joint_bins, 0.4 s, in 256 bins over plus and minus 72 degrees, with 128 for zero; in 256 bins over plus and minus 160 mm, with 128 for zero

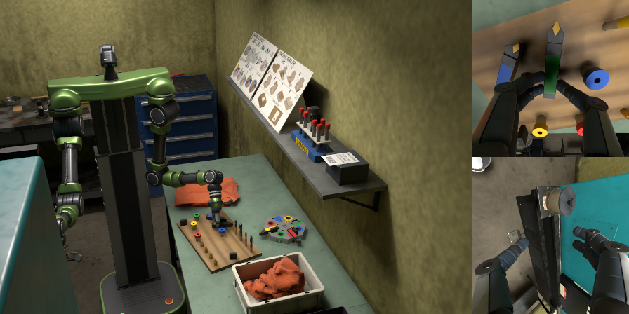R joints 10 43 73 0 -113 -5, 777 -342 228, 67 -7 -74, 74 -7 67, 70, tips 0 -44 146, 12 43 147, -12 43 147. L joints 43 -18 125 32 -83 127, 342 384 51, 0 0 -100, 98 -22 0, 14, tips 0 16 144, 12 -15 147, -12 -15 147. Torso joints 657. Base. Camera 2133 -184 1386, -83 31 -46, 36 93 -1

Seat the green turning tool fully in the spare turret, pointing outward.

128 128 128 128 128 128 142 128 128 128 128 128 128 128 128 128 138 147 123 130 114 132 1 128 128 129 128 128 128 128 128 128 128 128 128 128
